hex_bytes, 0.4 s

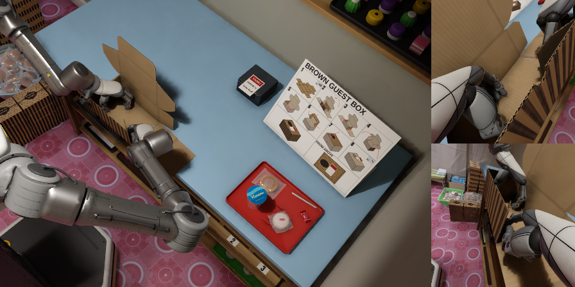R -177 1400 794, -27 96 -5, -23 -2 97, 0, tips 27 86 101, 31 118 131, 6 43 71, -11 41 64. L -263 1395 958, 3 100 -4, -94 2 -34, 55, tips 13 -15 134, 25 -86 135, 6 -86 135, -11 -86 131. Base. Camera 2213, 7 86 50, 100 -8 0

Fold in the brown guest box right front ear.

82382680593495B624FFF8008008008067F38038008008008008008008008008008008008007858008008008008008008007F3802800800800800800800
